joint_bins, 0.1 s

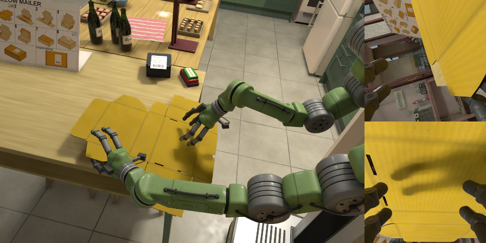R joints -20 -23 49 85 22 -89 -57, 546 -44 827, 58 14 -80, -24 97 0, 90, tips 18 -53 146, 18 53 147, -18 53 147, -18 -53 147. L joints 12 16 24 47 91 -44 -88, 777 185 874, 88 -44 -16, -2 31 -95, 90, tips 18 53 146, 18 -53 147, -18 -53 147, -18 53 146. Torso joints 654. Base. Camera 401 626 1538, 18 -69 -70, -94 -33 9

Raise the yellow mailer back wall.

131 132 122 125 127 142 117 183 128 128 128 128 128 128 128 128 128 128 128 128 128 128 128 128 128 128 128 183 128 128 128 128 128 128 128 128 128 128 128 128 128 128 128 128
